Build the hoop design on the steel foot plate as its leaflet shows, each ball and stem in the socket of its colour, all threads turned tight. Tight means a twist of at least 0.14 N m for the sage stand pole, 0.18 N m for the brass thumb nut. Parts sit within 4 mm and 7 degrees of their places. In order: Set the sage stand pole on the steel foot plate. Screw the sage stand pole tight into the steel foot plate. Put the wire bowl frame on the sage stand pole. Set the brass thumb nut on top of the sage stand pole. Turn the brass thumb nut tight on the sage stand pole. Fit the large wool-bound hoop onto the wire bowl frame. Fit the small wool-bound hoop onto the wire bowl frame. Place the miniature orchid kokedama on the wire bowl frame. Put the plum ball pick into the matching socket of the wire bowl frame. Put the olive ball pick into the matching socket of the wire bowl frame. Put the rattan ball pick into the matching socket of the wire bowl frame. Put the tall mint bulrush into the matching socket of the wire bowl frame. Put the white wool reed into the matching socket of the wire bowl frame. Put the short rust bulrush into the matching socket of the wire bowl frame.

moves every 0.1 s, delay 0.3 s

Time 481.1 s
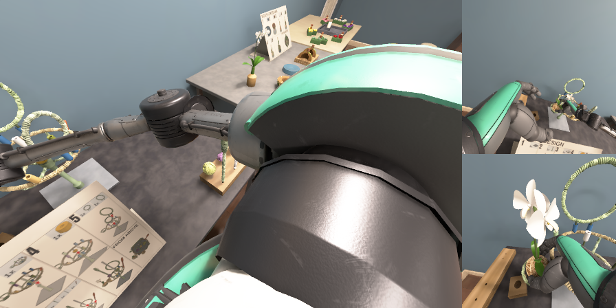C552 R355602289450576458428491569046t515516624i523576626m508580625r490543556l478542551e478557316 L372539208521553582597500475076t515499624i524408625m506407625r490460566l479461560e434583148 E445550

Rt499497500i500502500m500502500
Rt498490500i500508500m500508500r500499502l500499501
Rt498487500i501510500r500498506l501498505
Rt497486500m499504500r500499504l500498504
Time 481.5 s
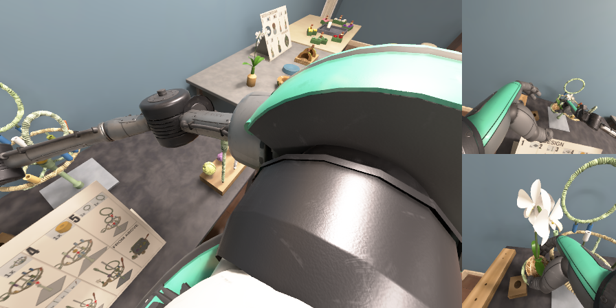C552 R355603289450576458428491568050t517515624i523578626m507582626r490543556l478542551e478557316 L372539208521553582597500475076t515499624i524408625m506407625r490460566l479461560e434583148 E445550

R500499500t499495500r500497504l501498504
Rt500501500i500501500r500498504l500499504
hold
R501499501
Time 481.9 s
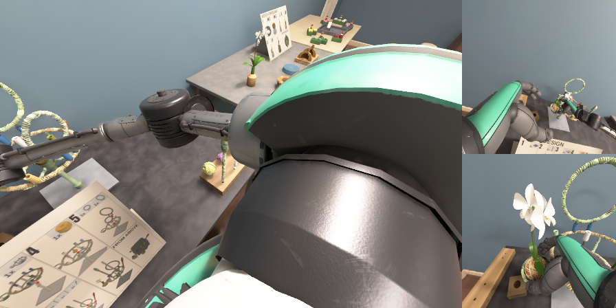C552 R355603289450576458428490568069t515504625i523588626m507589626r490541561l479540554e478557316 L372539208521553582597500475076t515499624i524408625m506407625r490460566l479461560e434583148 E445550

Rr500500502l501500502
Rt500501500
R500499500r500501501
R502496502
